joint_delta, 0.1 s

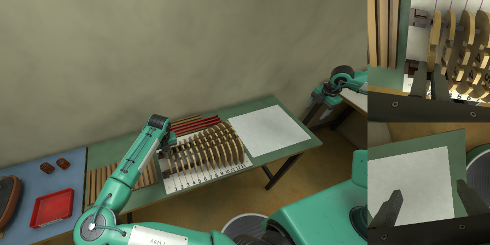R joints 132 71 -124 113 -76 91 -52, 493 -411 981, 0 0 -100, -100 1 0, 82. L joints 106 64 -102 106 97 -90 40, 552 374 932, 0 0 -100, -1 -100 0, 8. Torso joints 530. Base. Camera 106 392 1646, 63 -17 -76, -31 -95 -5

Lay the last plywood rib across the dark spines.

L485502496503488515506499 B500500500
